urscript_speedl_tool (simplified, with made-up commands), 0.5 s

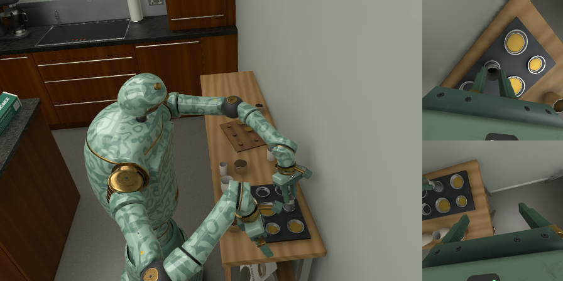R 112 844 593, 38 92 3, 8 0 -100, 110. L 246 953 839, 14 97 -21, -83 0 -56, 27. Base. Camera 1028, -4 62 79, 100 6 0

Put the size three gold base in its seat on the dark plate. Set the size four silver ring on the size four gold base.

right: speedl(in_tool([0.000, -0.001, 0.000, 0.00, 0.00, 0.00]), a=5)
right: rq_move(102)
left: speedl(in_tool([0.001, 0.000, 0.000, 0.00, 0.00, 0.00]), a=5)
left: rq_move(124)
set_base([0.000, 0.000, 0.000])
